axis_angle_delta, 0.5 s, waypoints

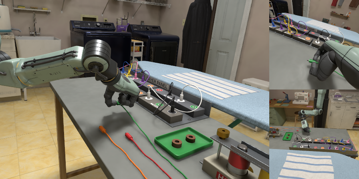R 499 -146 36, 0 38 -92, 100 3 1, 0, tips 23 40 128, 25 65 130, 8 52 81, -13 48 72. Base. Camera 183 -773 329, 50 81 -31, 86 -50 6

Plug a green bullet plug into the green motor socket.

position: -0.1 14.6 2.9; rotation: -0.38 -0.20 0.90 14.2; thumb: 0.2 1.7 -0.9; index: 0.2 -1.7 -1.0; middle: 0.0 0.1 -0.4; ring: 0.0 0.3 -0.5
base: 0.0 0.0 0.0
